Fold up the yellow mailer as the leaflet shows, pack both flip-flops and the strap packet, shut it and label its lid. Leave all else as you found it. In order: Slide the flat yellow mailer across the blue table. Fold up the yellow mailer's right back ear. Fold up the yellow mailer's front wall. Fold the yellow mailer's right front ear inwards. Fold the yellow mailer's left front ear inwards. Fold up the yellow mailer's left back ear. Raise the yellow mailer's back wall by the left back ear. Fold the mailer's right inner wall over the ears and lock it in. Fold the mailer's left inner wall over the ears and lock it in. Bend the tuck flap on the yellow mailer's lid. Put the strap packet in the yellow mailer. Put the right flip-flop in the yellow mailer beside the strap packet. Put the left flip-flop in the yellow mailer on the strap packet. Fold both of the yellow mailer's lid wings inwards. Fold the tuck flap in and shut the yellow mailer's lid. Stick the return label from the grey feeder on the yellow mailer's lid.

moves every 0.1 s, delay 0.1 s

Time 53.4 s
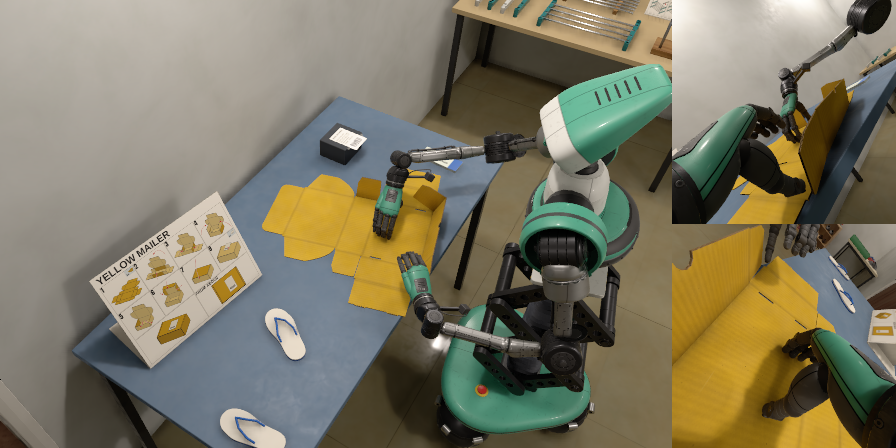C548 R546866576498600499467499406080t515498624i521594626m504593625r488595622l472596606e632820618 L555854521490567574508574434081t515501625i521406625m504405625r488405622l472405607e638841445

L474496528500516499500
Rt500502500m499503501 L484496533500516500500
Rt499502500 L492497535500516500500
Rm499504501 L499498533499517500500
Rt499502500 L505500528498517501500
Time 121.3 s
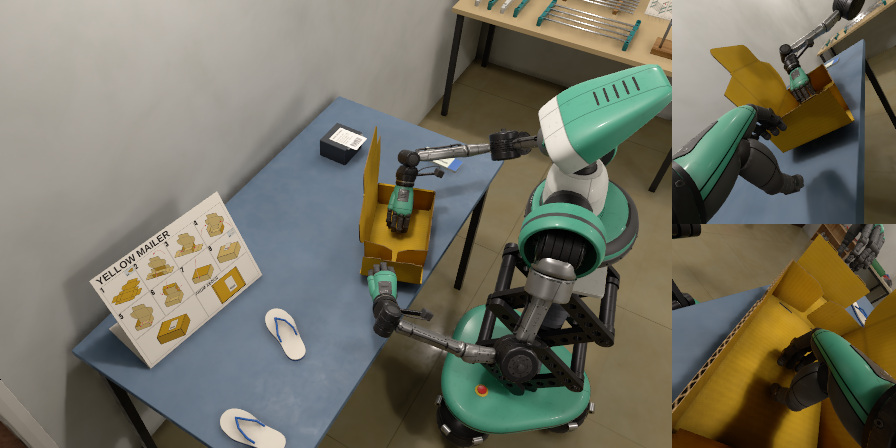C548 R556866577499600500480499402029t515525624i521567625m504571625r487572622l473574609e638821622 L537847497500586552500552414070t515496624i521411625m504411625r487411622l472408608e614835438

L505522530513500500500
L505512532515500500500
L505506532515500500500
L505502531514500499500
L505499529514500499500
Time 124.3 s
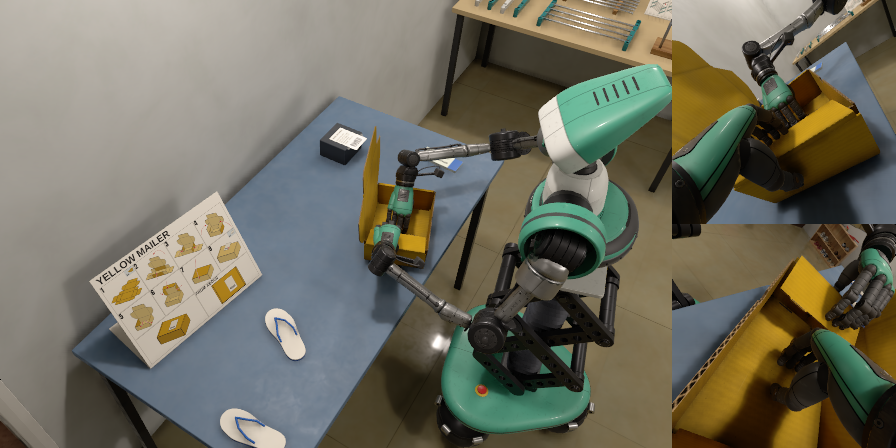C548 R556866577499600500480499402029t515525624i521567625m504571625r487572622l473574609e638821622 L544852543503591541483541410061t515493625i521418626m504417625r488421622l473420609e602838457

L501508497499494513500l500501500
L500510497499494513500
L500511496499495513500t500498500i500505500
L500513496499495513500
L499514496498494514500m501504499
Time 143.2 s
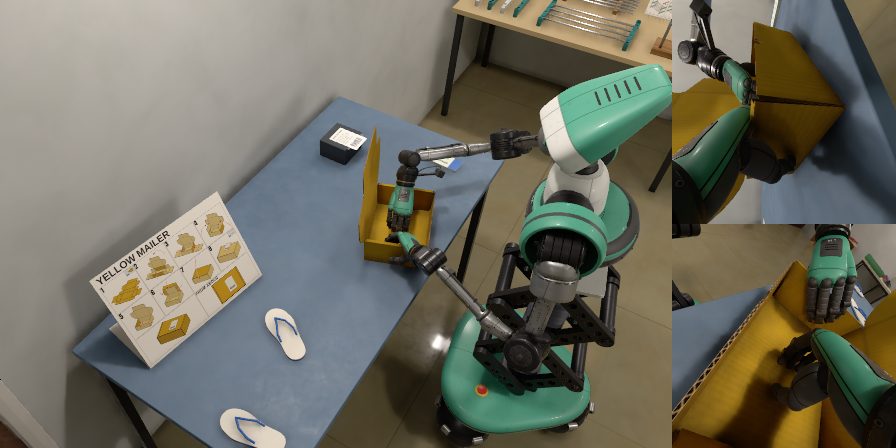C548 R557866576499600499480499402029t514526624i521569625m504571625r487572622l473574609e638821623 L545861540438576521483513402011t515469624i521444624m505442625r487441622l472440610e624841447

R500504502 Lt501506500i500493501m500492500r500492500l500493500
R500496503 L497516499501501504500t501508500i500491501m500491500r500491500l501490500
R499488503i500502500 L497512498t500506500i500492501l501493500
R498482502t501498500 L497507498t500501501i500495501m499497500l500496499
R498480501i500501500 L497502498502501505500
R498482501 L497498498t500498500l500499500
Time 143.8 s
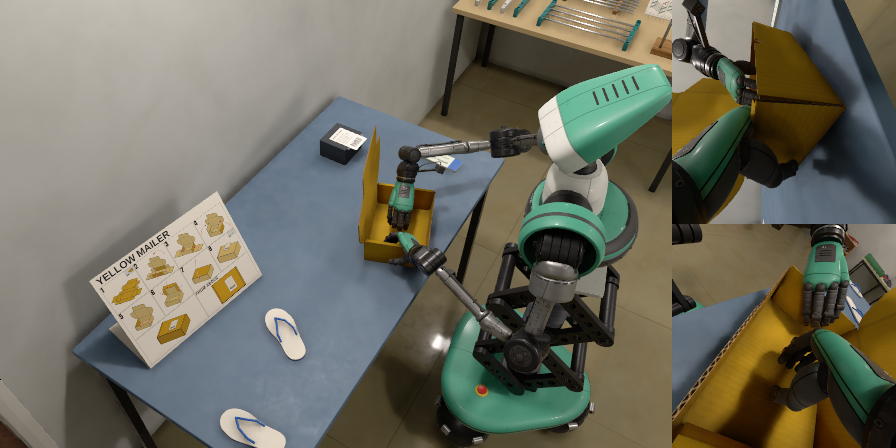C548 R557861577499600500480499402034t515522624i521571625m504571625r487572622l473574609e638819625 L545860540438576521482513402027t515475624i521434625m504433625r487432622l473431609e624841446

R499489501 L498499499
hold
hold
Li499502499
L500501500500500500500
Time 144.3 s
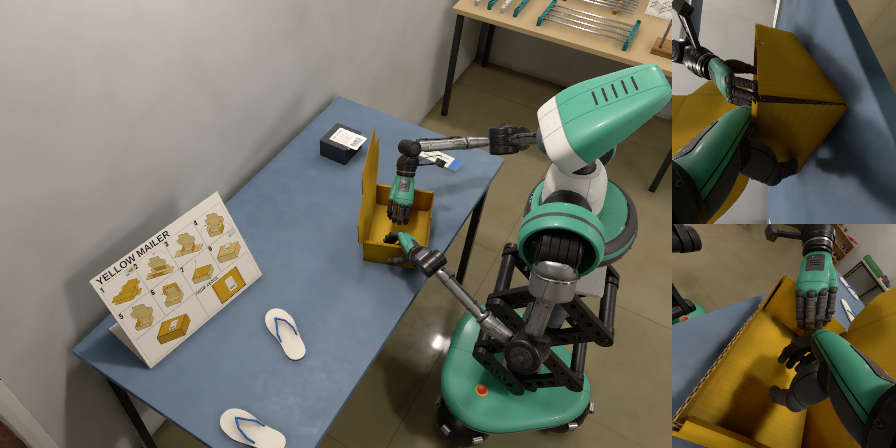C548 R556857578500600500480499402035t515522624i521572626m504571625r487572622l473574609e637818625 L544859539436573523481514403026t516473624i521432626m504433625r487432622l473430609e624841445

hold
R501501499
hold
hold
hold
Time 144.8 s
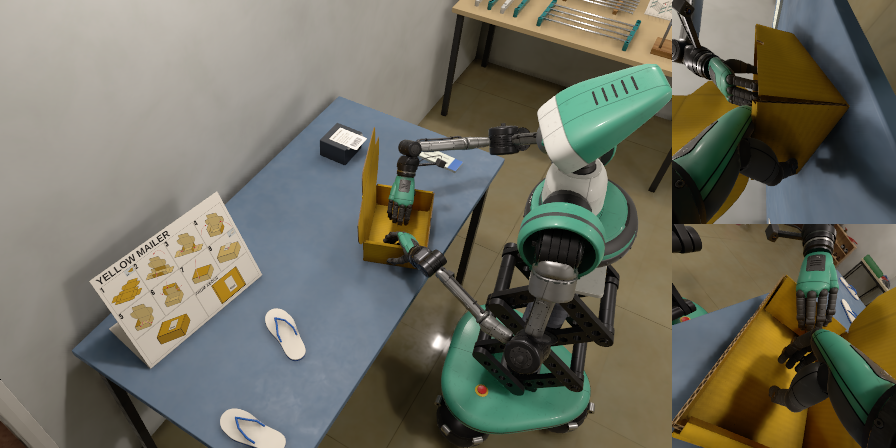C548 R557857578500600499480499402035t515522624i521572626m504571625r487572622l473574609e637818625 L544859539436574523481514403026t516473624i521432625m504433625r487432622l473430609e624841445

R500498500 L500498500i500502499e498495496
R500490500e501494495 L500490500e487481485
R500480499e501487491 L500480500501500501500i501503500e479466477
R500475499500500501500e501482490 L500474500i501500500r500502500l500502500e476459477
R501473500e501481490 L501472500t500495499i500502499m500502499r500505500l500505500e477458481
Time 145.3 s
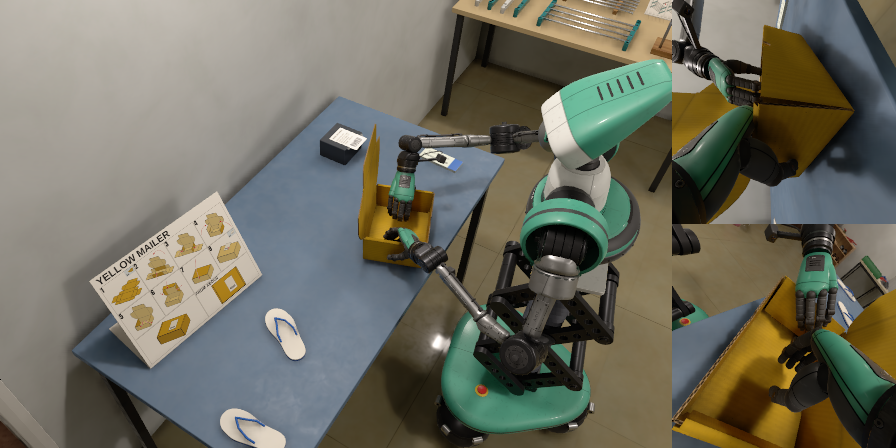C548 R557848578499600500480499402035t515522624i521572626m504571625r487572622l473574609e638813622 L544851539436573523481515403027t516475624i522432625m504433625r487433622l473431609e617829438

R501477500e501481491 L500477500t500492498e482462486
R500481500e501481491 L500481501e486464490
R500485500500500499500e501481490 L500484501t501492499i500502500m500502500e487464491
R500491500e501485490 L501489500i500502500r501503499e488467492
Re501494494 L501497499e491480494
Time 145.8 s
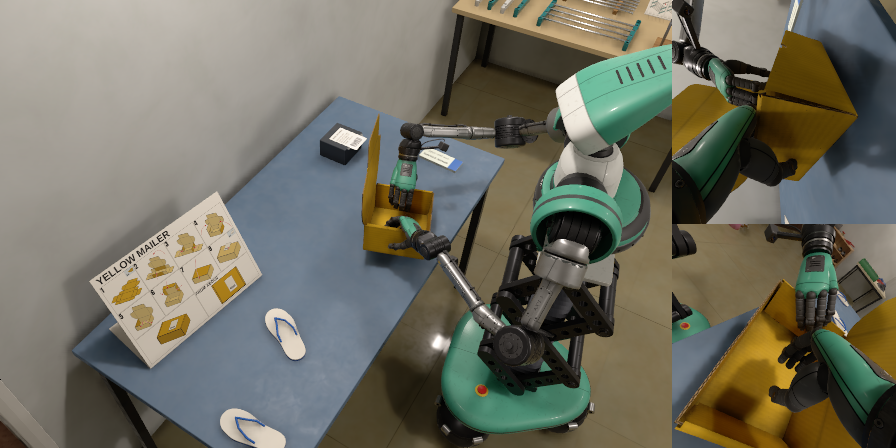C548 R557839578500600499480499402035t515522624i521572626m504571625r487572622l473574609e639804618 L544842539436573523481514403022t516472624i521434625m504434625r488435622l473434610e609810432

Lt500494499r500503499e495494497
Lt500497499r500502499
Lt499498500i500500501
R500499500 Lt499499500i500499501
L500503500t499500500r500501500
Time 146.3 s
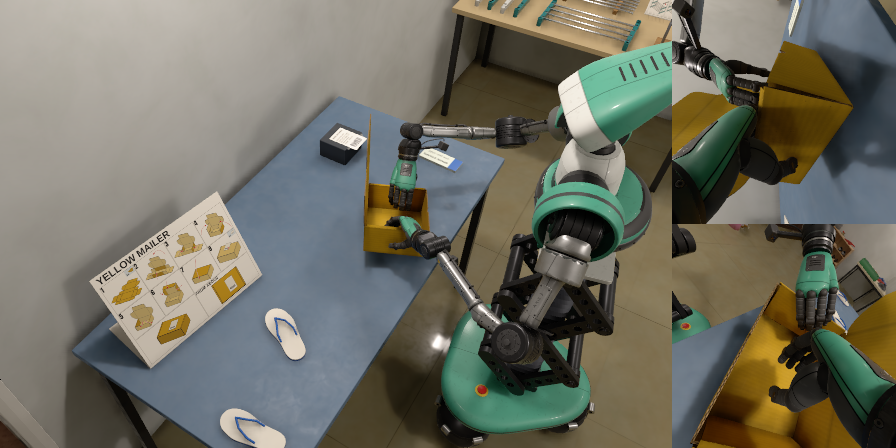C548 R557840578500600499480499402035t515522624i521572626m504571625r487572622l473574609e639804617 L544843539436573523481514403023t516472624i521434625m504434625r488435622l473434610e608808431

L500512500
L501520500i500499500
L501522500m500499500
L500522499t500499500
L500520499m500501500
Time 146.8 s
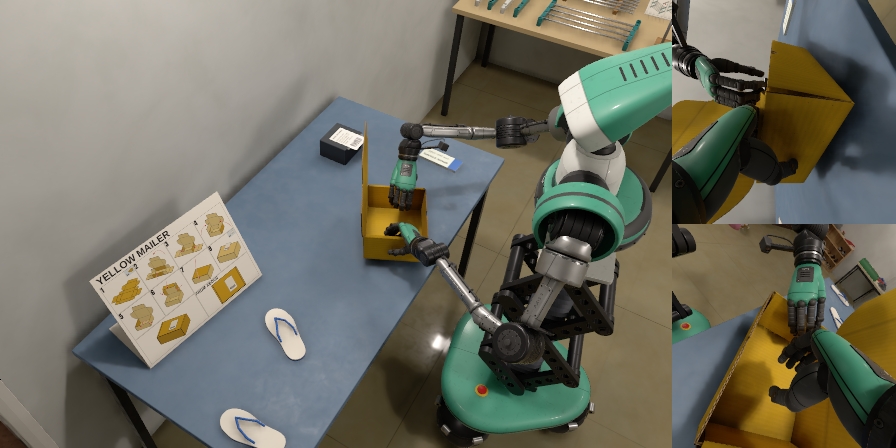C548 R557840578500600499480499402035t515522624i521572626m504571625r487572622l473574609e639804617 L544852539436573523481515403026t516474625i521431626m504434625r488436622l473435609e609810432

L501518500m500501500
L501515500
L501511500499500500500
hold
hold
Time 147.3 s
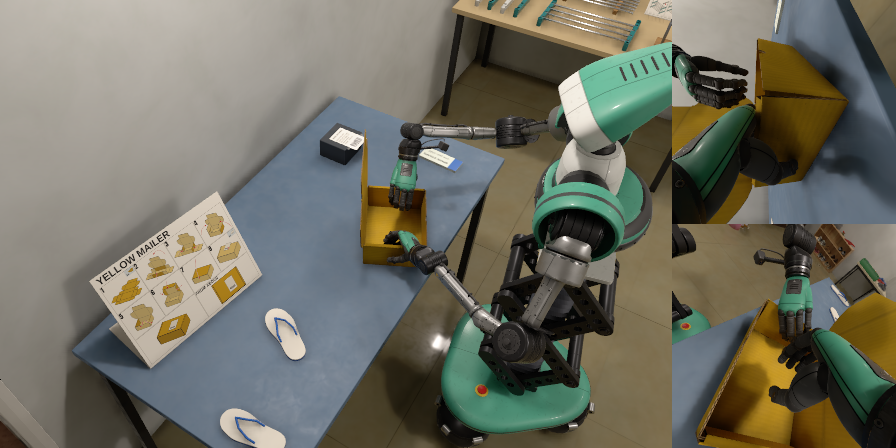C548 R557840578500600499480499402035t515522624i521572626m504571625r487572622l473574609e639804617 L544859539436573523481514403026t515474625i521432626m504435625r488436622l473435609e610811433

hold
L500499500500496500500t500499500
L500499499500491500500t500499500i500501500
L500498499500489500500t500501500i500499500m500499500r500499500l500499500
L500497498500490500500t500502500i500498500m500498500r500498500l500498500
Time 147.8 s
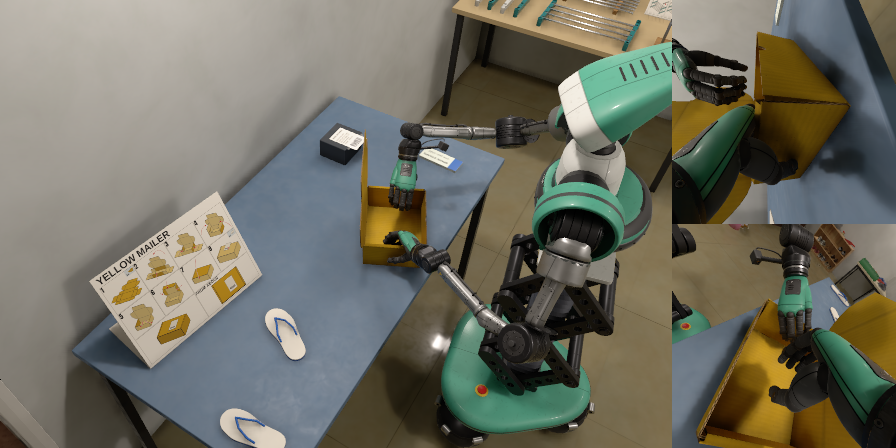C548 R557840578500600499480499402035t515522624i521572626m504571625r487572622l473574609e639804617 L544858539434573517491514401027t515474625i521431626m504434625r488436622l473434609e616816437

L500496497500496500500t500503500i500497500m500497500r500497500l500497500
R499499502500499500500 L499494496500502500500t500503500i500497500m500497500r500497500l500497500
R494495512500495500500 L499486497499504498500t500507500i500493500m500492500r500490500l500489500
R489491525500491500500 L500479498498502496500i500493500r500490500l500489500
R489491534500492500500 L499473499497501492500i500494499
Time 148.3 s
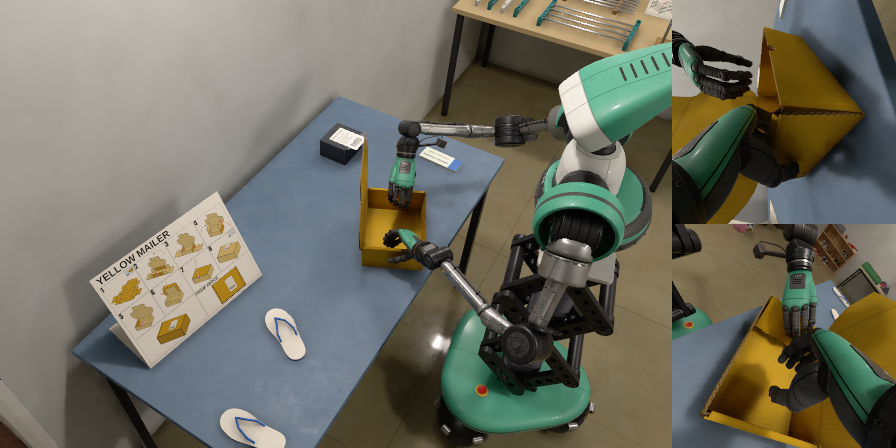C548 R554838585500600499488499401035t515522624i521572626m504571625r487572622l473574609e635801617 L545852537437577515492513401044t515482625i521421626m504425625r487424622l473422610e615814435

R494495537500495500500 L499471499497501488500
R499500536498497500500 L499471499496502485500i500501500e476488503
R502503534497499501500 L500474499496502484500t500499499i500503500
R503506531496500501500 L500484499497501489500i500504500
R503507526496500500500 L500495499
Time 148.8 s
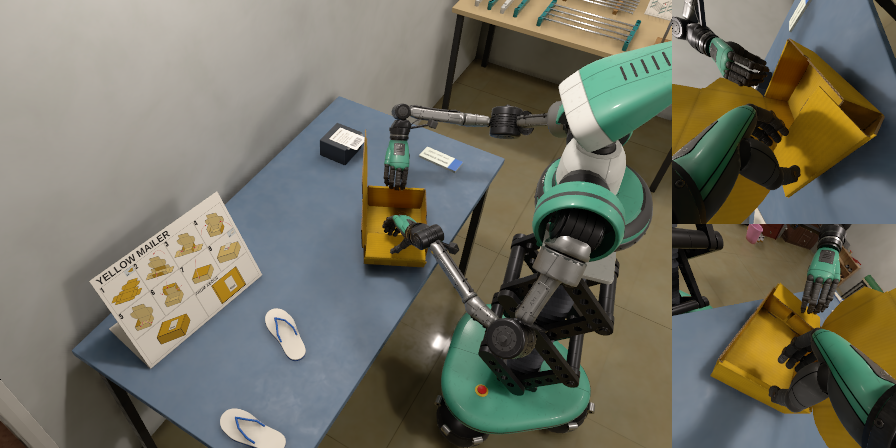C548 R553839602499600494491494401035t515522624i521572626m504571625r487572622l473574609e634796620 L545840536456589511493509401044t515483624i521423625m504424625r487423622l473421609e604809436

R502504515 L500499500500500499500
hold
hold
hold
hold
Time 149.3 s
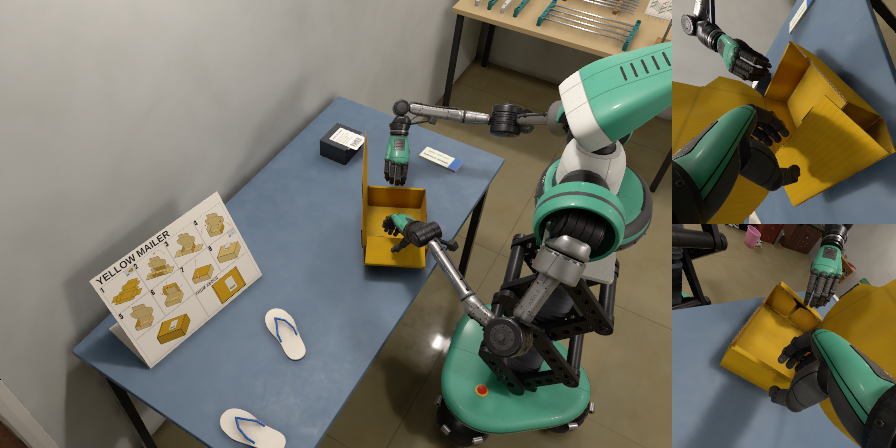C548 R554839605499600493492493401035t515522624i521572626m504571625r487572622l473574609e634795621 L545840536457589511493509401044t515483624i521423625m504424625r487423622l473421609e604809436

L501500500
R500499500 L502499500
L502499500
hold
hold
R497497482502500500500 L499499491506500495500t500502500i500498500m500498500r500498500l500498500
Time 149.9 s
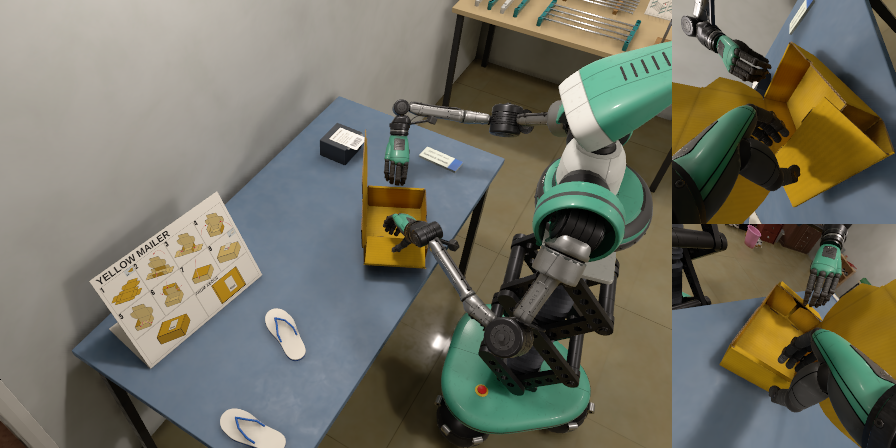C548 R554839605499600493492493401035t515522624i521572626m504571625r487572622l473574609e634795621 L545840536456589511493509401044t515483624i521423625m504424625r487423622l473421609e604809436

R495494463505500500500 L497498483512500490500t500507500i500493500m500493500r500493500l500495500
R495496452505500500500 L495498479515499488500m500493500l500495500
R496501452504500500500 L495499480516499489500l500496500
R498515458 L496501483516500490500
R500527466 L496503485516501490500
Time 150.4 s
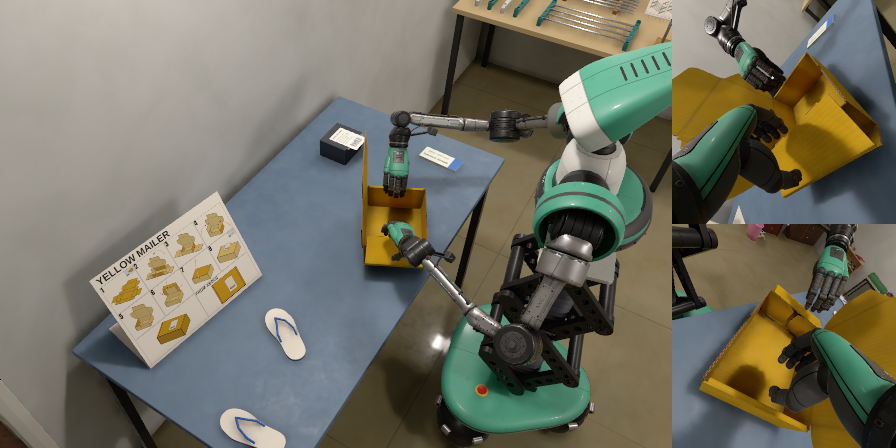C548 R552839585500600500492500400035t515522624i521572626m504571625r487572622l473574609e632799615 L544839528471590532497532405057t515489624i521417625m504417625r487416622l473415609e609804426

R501537479 L496506486517501490500
R500541491 L497508486517501491500
R500541498 L498511487517502492500
R500537500 L498513489517503493500
R500528501 L498515492518503494500
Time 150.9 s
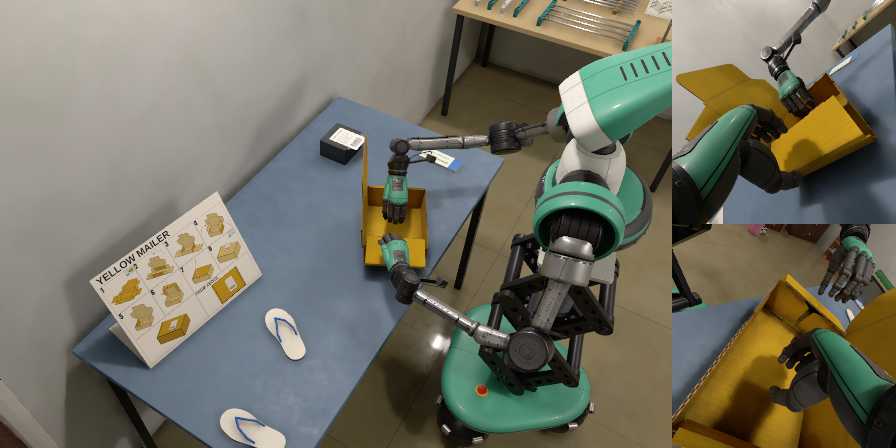C548 R552859577500600500492500400035t515522624i521572626m504571625r487572622l473574609e632804608 L543843522486579559502560420058t515490624i521417625m504417625r487416622l473414609e617812431

R500519500 L499516496518502495500
R500514500 L500517503518502496500
R501513500 L500516510517502497500
R501511501 L501507517512504499500
Rt499501500 L501498521505505499500
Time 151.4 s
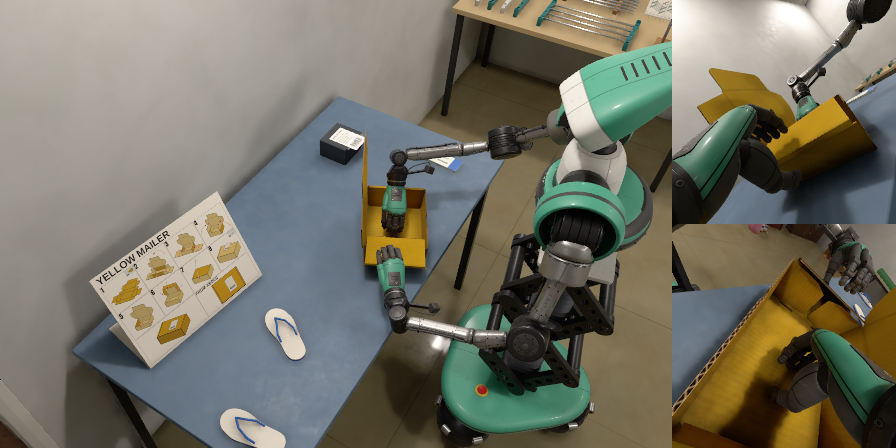C548 R552866577499600500492500400035t516521624i521571625m504571625r487572622l473574609e631805606 L543850523494557582503582443058t515490624i521417625m504417625r487416622l473414609e618821446

L500493523499506500500
Rt499502500 L500493524495506500500
Ri499502500 L501495524491504501500
L502499523487501503500t500499501
Ri499502501 L502501520485499505500
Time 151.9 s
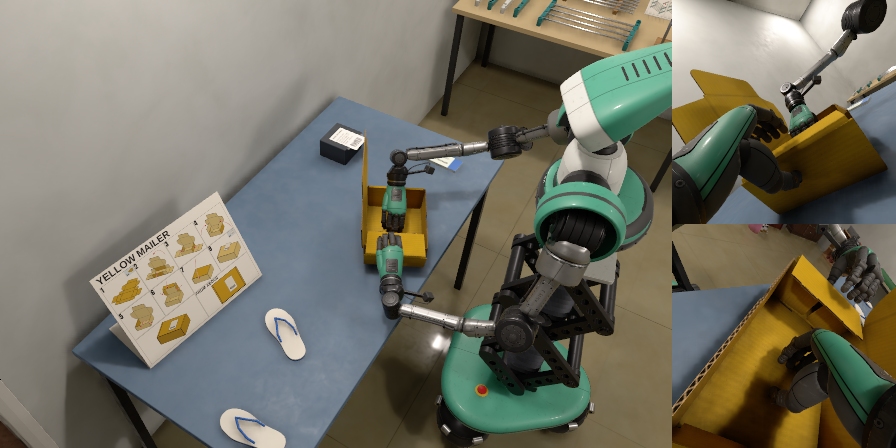C548 R552866577499600500492500400035t515521624i521571625m504571625r487572622l473574609e631805606 L544848536500564576497576436059t515491624i521417625m504417625r487416622l473414609e613820448

L501502515485497506500
Rt499502501 L501503510486495508500
Rt499503501 L501504507487493509500e500493483
L501505507487493509500
L501506507487494509500
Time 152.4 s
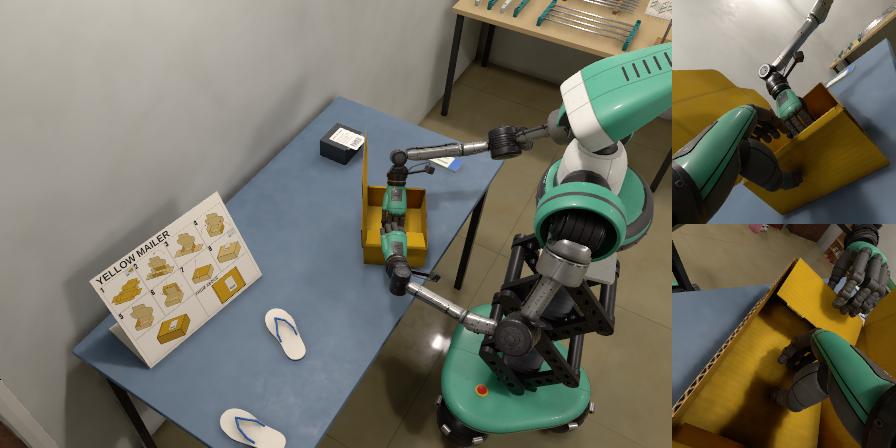C548 R552866577499600500492500400035t515522625i521571625m504571625r487572622l473574609e631805606 L545850541486580558495558419059t515490625i521417625m504417625r487416622l473414609e612816441

Rt498502500 L500507507486496508500
Ri500502500 L499509507485498505500t501498499
Rt498502499 L499510506484499503500
L499510505484500502500
Ri500502501 L498507503490500501500t501498500
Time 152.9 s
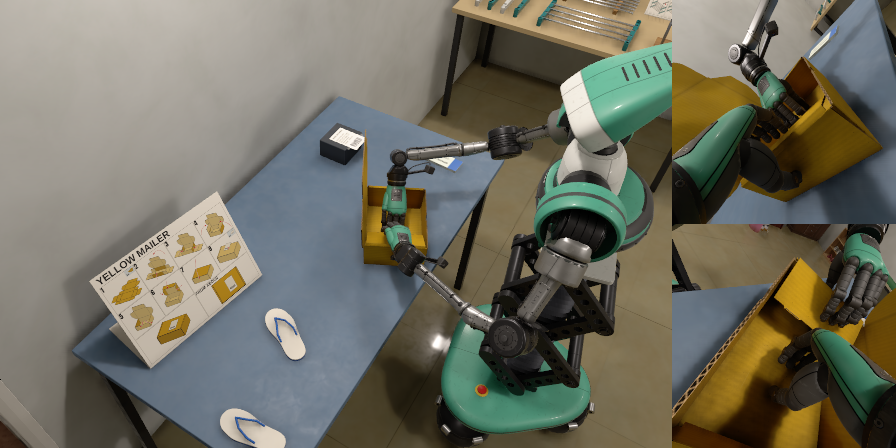C548 R552866577499600501492500400035t515522625i521572625m504571625r487572622l473574609e631805606 L546854543474591534494533406059t515490624i521416625m504417625r487416622l473414609e605813440

hold
hold
Ri499502501
Lm500503500r500503500l500502500
L496501500500499502500m500505500r500505500l500504500
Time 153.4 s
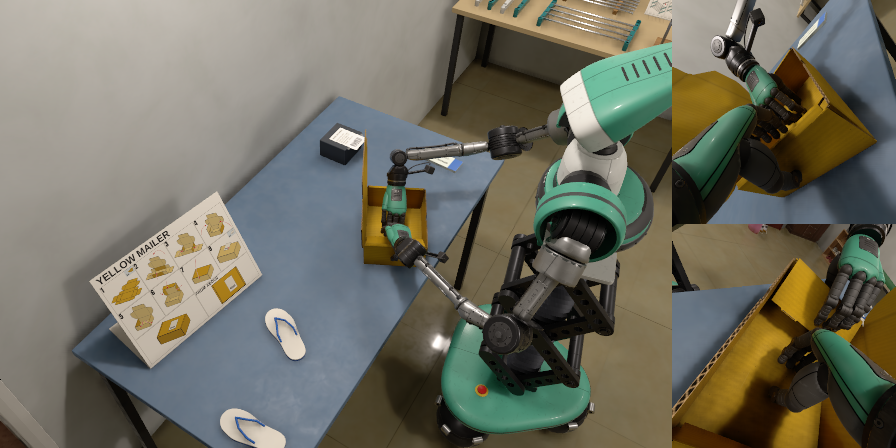C548 R552866577499600499492499400035t515521624i521571625m504571625r487572622l473574609e631805606 L546855543474592528494528404058t515490624i521416625m504417625r487417622l473415610e604812440

Rt498503500 L494501500501498504500t500499500m500505500r500505500
Ri500503501 L495502499501498505500m500505499r500505500l499503500
L497502498501499506500t499498500i500501500m500500499l499504500
L499502497501499506500t500486499i500507500m500502499
L499503497501498506500t501473496i499513499m500504499
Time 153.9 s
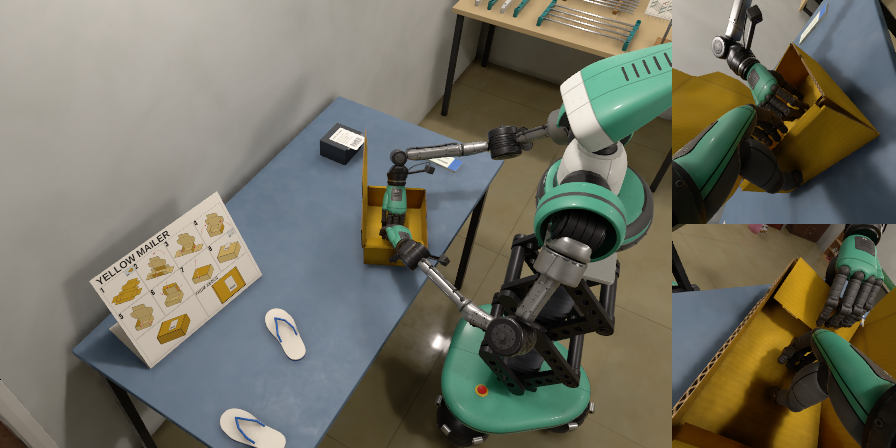C548 R552866577499600499492499400035t515522624i521571626m504571625r487572622l473574609e631805606 L544855541464589529494529404053t516488624i521417625m504422625r488424622l472422609e607813438

Ri500503500 L499503497501498505500t502468493i499517498m500508499
L499502498501498505500t501475494
Ri500504500 L500501499502498507500t502474492i500514497m500510498r500505500l500505500
Rt497503500 L501500500502498508500t502476493i500512498m500509499r500509500l500509500
Ri499504501 L501500501502498508500t502477493i500510498m500508499r500509500l500509500
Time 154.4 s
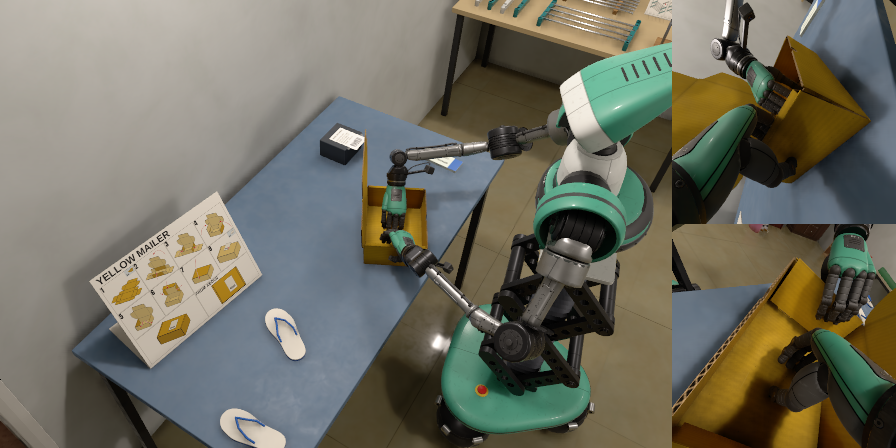C548 R552866577499600500492500400035t516521624i521572625m504571625r487572622l473574609e631805606 L544857539453583529494529405018t516469622i520437623m504435623r488429622l472427610e612813435

L501500501502498508500t502477492i500508498m501506500r500508500l500507500
L501501501502497508500t502476491i500507498m501506499r500506500l500506500
Rt497503499 L501501501502497508500t502477491m500506499r500505500l500505500
L501501502502498509500t502478491i500505499m500506499r500504500l501503499
L501501501502498508500i500505499m500507498r500505498l501505499
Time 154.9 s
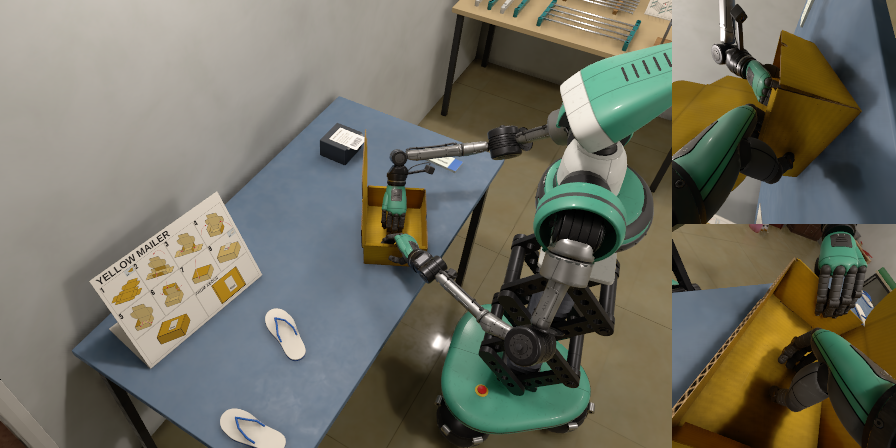C548 R552866577499600500492500400035t515522624i521572625m504571625r487572622l473574609e631805606 L544858537440575528493531405006t515464622i521443622m504441623r487437622l472433610e618815435

L501502501501498505500t503478491r501506498
Rt497503500 L500504501501499503500i500505499m500507498l501504499
Ri500503501 L500506501l501505499
L500507501501499501500i500504499r500506498
L500509501m501508497l502505499
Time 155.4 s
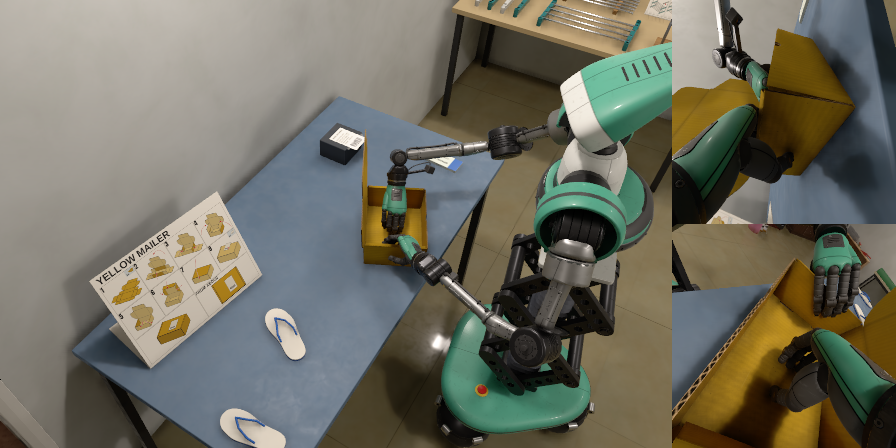C548 R552866578499600500492500400035t515522624i521572625m504571625r487572622l473574609e631805606 L544858537435570528493531405005t514462621i521444623m504441624r487438622l471432610e621816435

L500511500t505479492
Lm500508496
Lm500509496r501507497l502505499
Lt506480492
Ll503505499
Lt505485495i500503499m500507497r501505498l502504499
L499512501t502495499i500501500m500503499r500502500l501501500
L499514501t500501500i500499500m501500500r499500500l499500500
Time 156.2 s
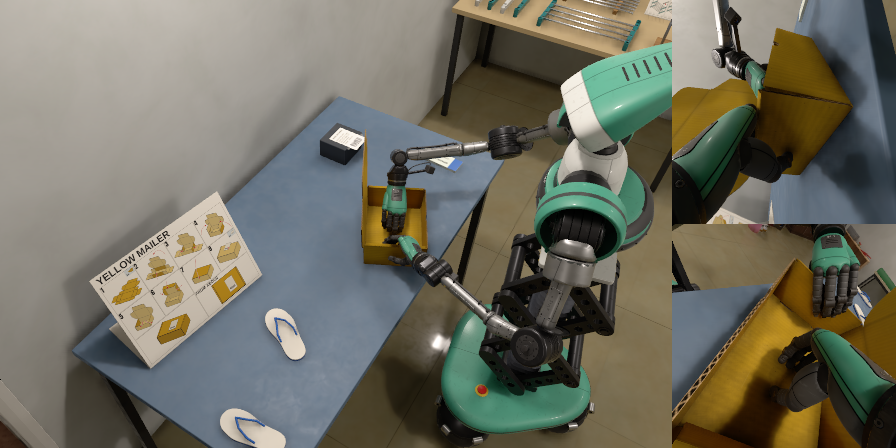C548 R552866578499600500491500400035t515522624i521572625m504571625r487572622l473574609e631805606 L544859537434570528493531405005t513462622i521444623m504441624r487437622l471431609e621816435

Ri501503501 L499515501497500500500t501500500i500500499m501500500r499500500
L499516501494500500500i500501500r500501500
L499517501491500501500t503506503i500495503m499499501r501503499l502502500
L499517501490500501500t503502501i500495502
L499517501490499502500t502496499i500499500m500500499r501501499l502502500
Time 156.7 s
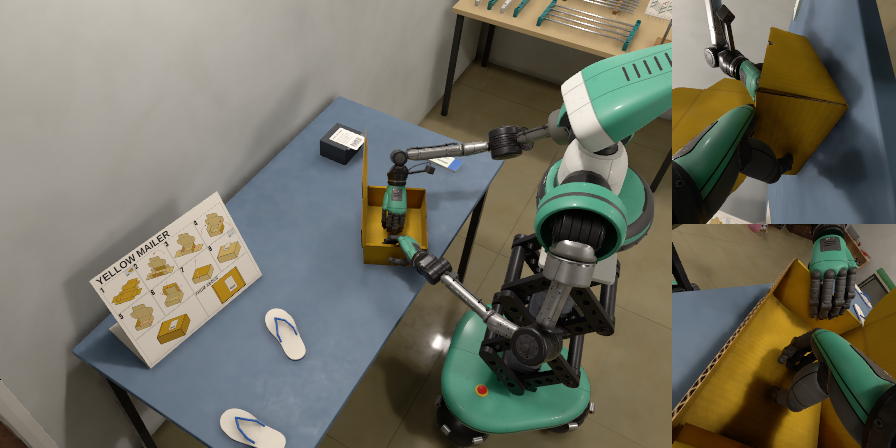C548 R552866577499600500491500400035t515521625i521571625m504571625r487572622l473574609e631805606 L544860537436573523493524403013t514468624i521439625m504439625r487437622l472432610e622818438

Rt497503499 L499517502489499503500t501501501i500498500m500498500r501500499l501503500
L499517503489499504500t500503501
L498517503490498504500
Rt499502500i501505501 L497515501493498504500
hold
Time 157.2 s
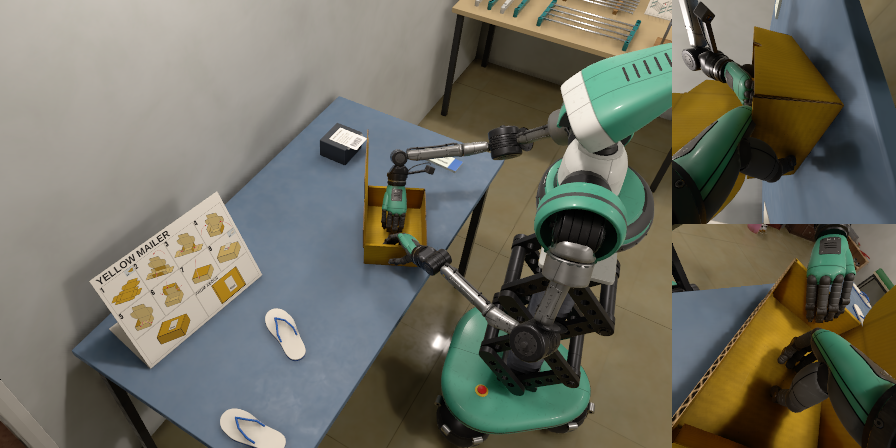C548 R552866577499600499491499400033t514523624i521572625m504571625r487572622l473574609e631805606 L545861538436575514493512401016t515469624i521438625m504438625r488437621l473435610e623821443

hold
Rt499500500 Lt500498500i500502500m500503500r500502500l500503500
Ri500504501 Lt500496500i500504500m500505500r500504500l500506500
Rt500500501 Lt500496500i500504500m500505500
Lt500501500i500504500m500505500r500504500l500506500
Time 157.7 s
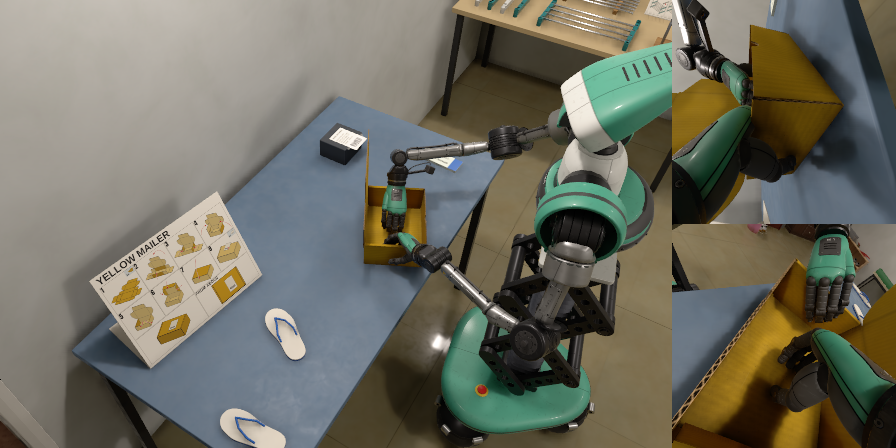C548 R552866577499600499491499400033t514523624i521571625m504571625r487572622l473574609e631805606 L545861538436575513493511401012t515467624i521440625m504441625r488440621l473439610e623821443

Rt500499500i500505501 Lt500501500i500504500m500505500r500504500l500506500
Rt501499500 Li500504500m500506500r500504500l500501500
Li500505500m500501499r500504500
Rt501498500 Li500505500r500499500
Rt501498501 Lt501493498i500502499m501504498r500501500l500502499
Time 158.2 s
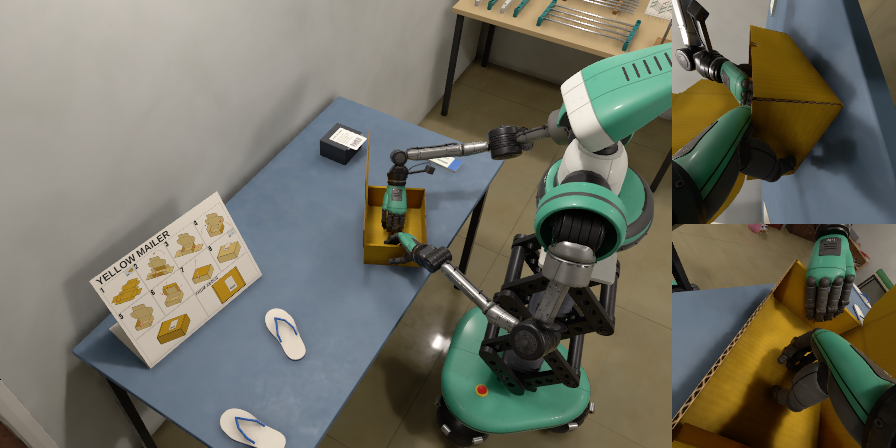C548 R552866577499600499492499400033t514523624i521571625m504571625r487572622l473574609e631805606 L545861538435575513493511401008t515469625i521446626m504445626r488444622l472442610e623821443

Lt502481494i499507496m501508498r500503499
Rt502498501 Lt503471488i499513493m501510496
Lt504469487i499514493m500510495r500504498
Rt502497501 Lm500510495
Ri500506501 Lr501504498
hold
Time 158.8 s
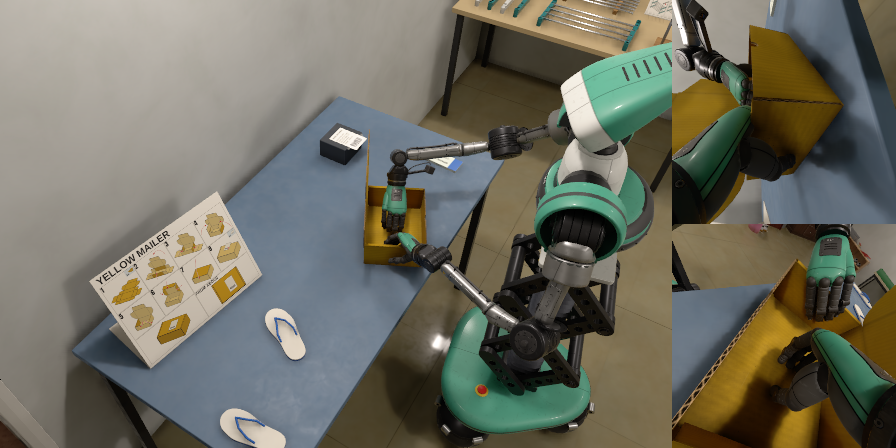C548 R552866577499600500492500400033t514523625i521571625m504571625r487572622l473574609e631805606 L545861538436575513493511401004t515466624i522448624m503446626r488444621l472442609e623821443

hold
Rt501503500i500497500m500496500r500495500l500495500 L498511498500499503500t502484495i498507498m501505498r500502499l500501500
Rt502510498i500495499m500498500 L498508497502499503500t500501500i500501500m500501500r499500500l499500500
Rt502520495i499490498m500496499 L497506497502499503500i500499500m500499500r500499500l500499500
Rt503526492i499486496m500496498l500499500 L497503498t500501499i501499499m500499499r500499500l500498500
Rt502518494i499487497m500496499 L498500498501500503500t500501499i500498499m500498499r500498500l500498500
Rt500505499i500490499 L498497498t500502500i500498500m500498500r500498500l500498500
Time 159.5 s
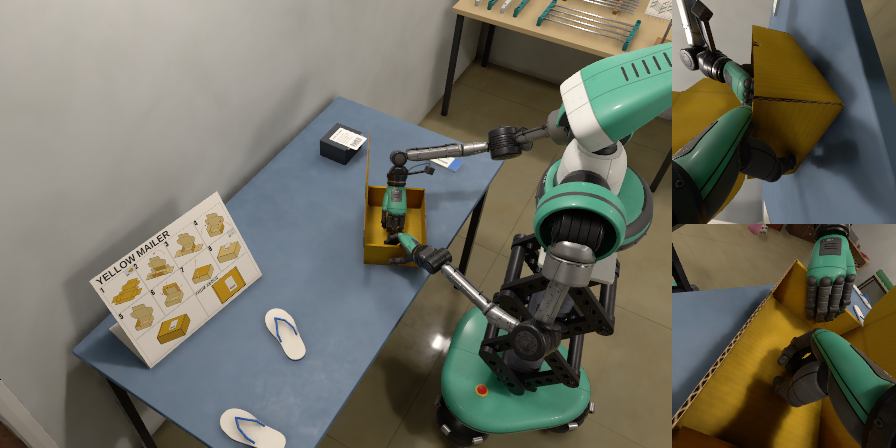C548 R552867576499600499492498400007t517544619i521566624m504566623r487568622l473570609e631805606 L545861538435575514493513401009t515468624i522445625m503444626r487442622l472440610e624821442

Rt498480506i500503502m500502502 L498489498501500501500t500507500i500490500m500489499r500492500l500494500
R501506505i500504503 L499480499500500499500t500510501i499485500m501489499r500485500l499489499
R501492505i500505502 L500474500499501496500t500507501i499486500m501487499r501489499l500488499e493497499
R501483503t499492502i500504502 L499477500498501494500i499493501m500494500r500495499l500493499
R500484500t500497501i500501500 L499487500i499499500m500498500r500501500l500498500
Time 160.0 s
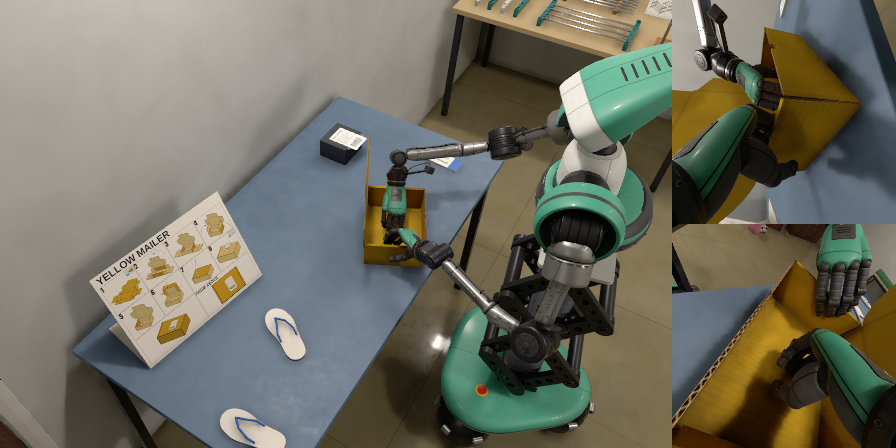C548 R552863578500600500492499400026t515527624i521568626m504567625r487568622l473570609e632805607 L544851537439578514493513401034t515477625i521428625m504428625r488428621l472426609e621820441

Rt500499500 Lt500499500m500501500
Rt500501500i500499499 Li500501500
R500500500 Lm500501500
Ri500499500
L500500500
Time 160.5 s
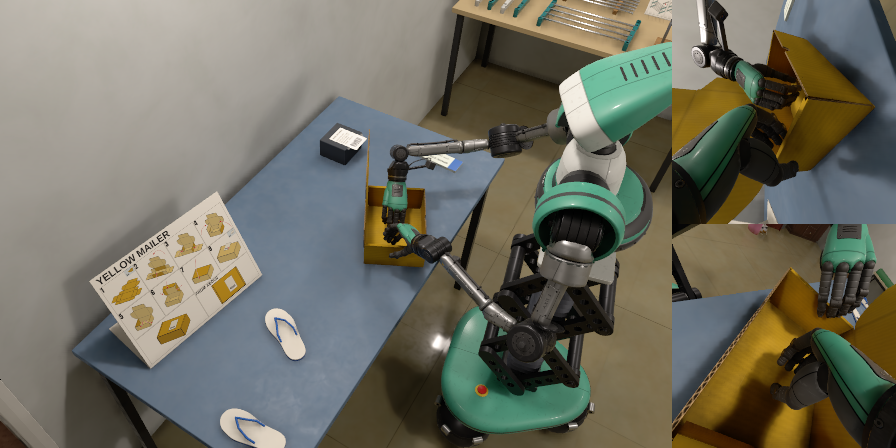C548 R552862578500600500492500400026t515526624i521568625m504567625r487568622l473570609e632805608 L545850537439578514493512401032t515477625i521429625m504429625r487429622l472427609e621819441

R500487500 L500492500499500495500
R500467500 L499480499497501488500
R499455505 L499476498496502483500
R500455511 L499481497496502482500
R500463522 L500488497497502482500
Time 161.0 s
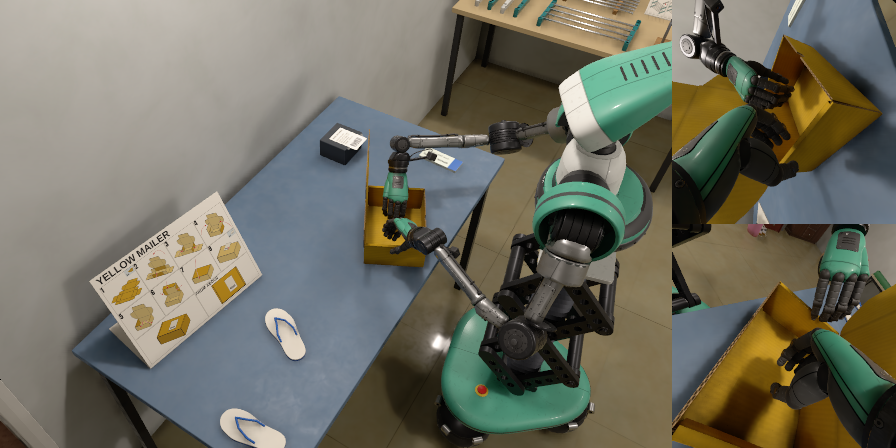C548 R551845580499600500492500400026t515526624i521567626m504567625r487568622l473570609e632802612 L545842536457590511494509401032t515477625i521429625m504430625r487429622l472427609e611817442

R502474534 L501493497498502483500
R503486541499500499500 L502496496498501483500
R504497542497500500500 L502498495497501482500
R504503538496500500500 L503498495497501482500
R504507534495500500500 L504499494498501482500
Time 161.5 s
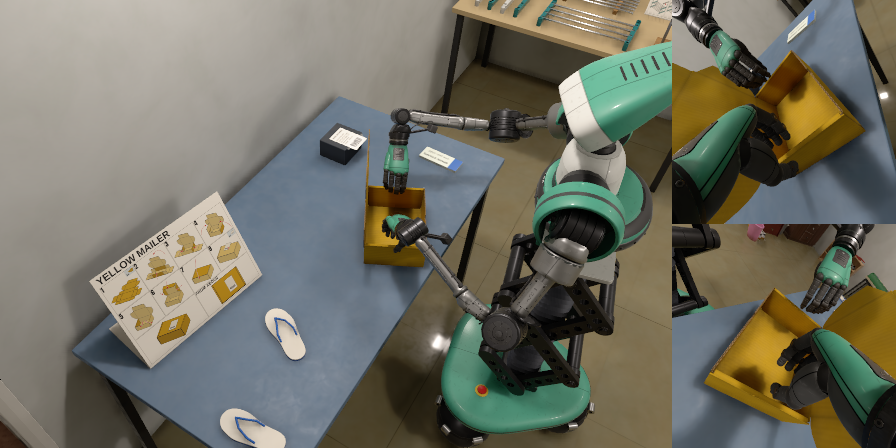C548 R553838597499600497492497400026t515526624i521567626m504567625r487568622l473570609e633797619 L547840534485599508494507400032t515477625i521429625m504430625r487429622l472427609e602814446

R503506524 L503499495499501487500
R502503511499500500500
L501500499
hold
hold
